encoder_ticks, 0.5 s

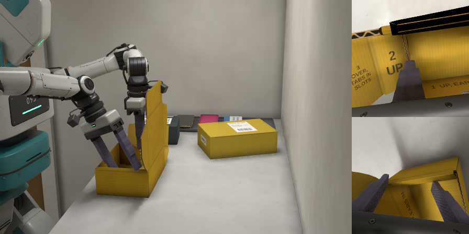R joints 126 28 -114 113 -90 65 15, 494 -76 884, 45 6 -89, -84 36 -40, 90. L joints 110 34 -97 99 -74 92 -108, 455 137 877, 2 0 -100, 14 -99 1, 0. Torso joints 203. Base. Camera 1047 -1263 1411, -31 91 -28, 95 32 -1
3476,2362,756,3332,1024,2792,2218,90,3300,2436,949,3170,1210,3091,818,0,203,0,0,2048

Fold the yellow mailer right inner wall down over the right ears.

3456,2339,749,3316,1025,2800,2069,90,3290,2435,943,3168,1209,3087,814,0,203,0,0,2048
